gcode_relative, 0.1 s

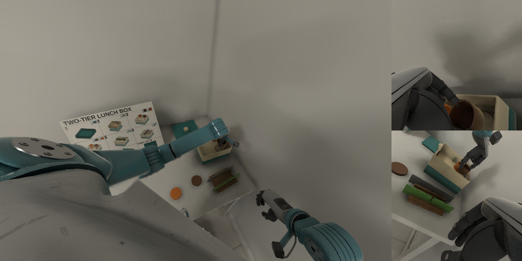R 330 -109 895, 0 0 -100, 79 61 0, 18, tips 15 30 124, 21 63 125, 4 63 125. L 550 151 877, 1 0 -100, -99 -13 -1, 29, tips 15 -16 124, 15 -75 126, 6 -45 63. Base. Head 32 48. Camera 109 42 1443, 56 36 -75, 53 -85 0

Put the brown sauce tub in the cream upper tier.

T1 G91 G1 X0.0 Y0.0 Z0.0 A0.0 B0.0 C0.0 S18.0
T2 G91 G1 X0.9 Y0.3 Z-1.0 A0.0 B0.0 C0.0 S13.5
T2 M100 (index) -0.1 -1.8 -0.8
